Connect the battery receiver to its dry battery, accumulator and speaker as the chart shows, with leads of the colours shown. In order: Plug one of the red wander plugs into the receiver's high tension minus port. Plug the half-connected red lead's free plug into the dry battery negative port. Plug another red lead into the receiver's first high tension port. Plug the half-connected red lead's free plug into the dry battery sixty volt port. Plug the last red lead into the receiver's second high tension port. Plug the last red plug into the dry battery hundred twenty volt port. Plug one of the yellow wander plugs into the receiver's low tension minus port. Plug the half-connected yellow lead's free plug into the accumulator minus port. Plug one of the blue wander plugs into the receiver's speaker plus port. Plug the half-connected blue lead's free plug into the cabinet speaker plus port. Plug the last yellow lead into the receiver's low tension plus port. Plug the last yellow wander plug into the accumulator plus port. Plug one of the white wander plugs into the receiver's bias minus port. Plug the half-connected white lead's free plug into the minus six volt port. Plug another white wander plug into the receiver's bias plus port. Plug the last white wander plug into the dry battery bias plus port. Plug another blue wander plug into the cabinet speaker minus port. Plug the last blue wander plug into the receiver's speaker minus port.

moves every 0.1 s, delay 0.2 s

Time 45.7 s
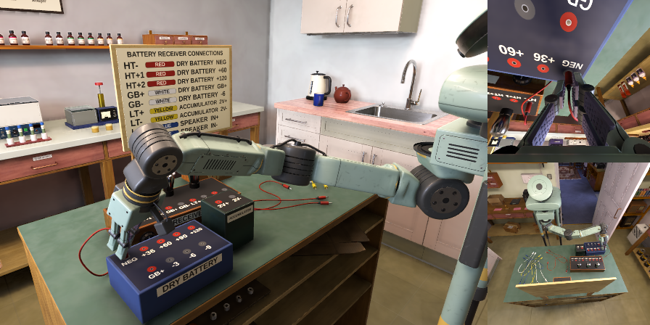C520 R441592386458588524450500413010e531565429

hold
hold
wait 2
R500499500501500500510
R500499500501500500508
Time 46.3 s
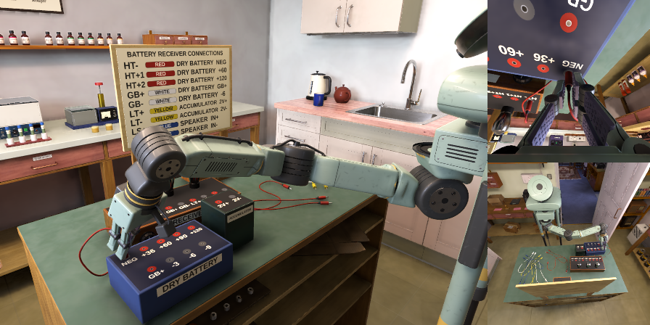C520 R441592386457587525450500413010e531565430

R500499500500500500500
hold
hold
hold
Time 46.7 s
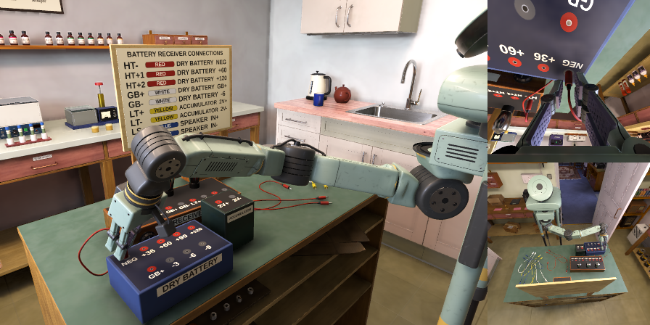C520 R441592386457587525450500413019e531565429

R507492496500500500506e502492502
R514482492
R521471488
R527465486500500499500
R531460491500498497500
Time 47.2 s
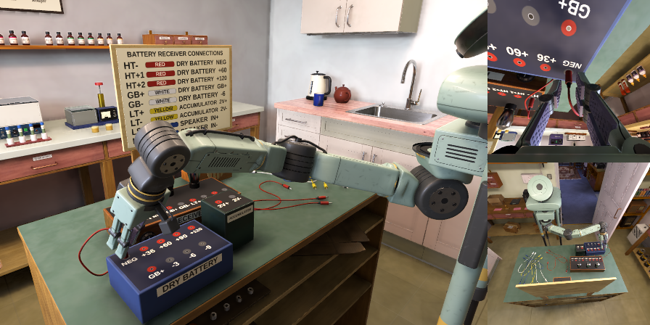C520 R445587383457587525450500413025e532560430

R534461501500497495500
R538477519499496494500e508482535
R542496534499495494500e512483558
R545507543499495493500e517488566
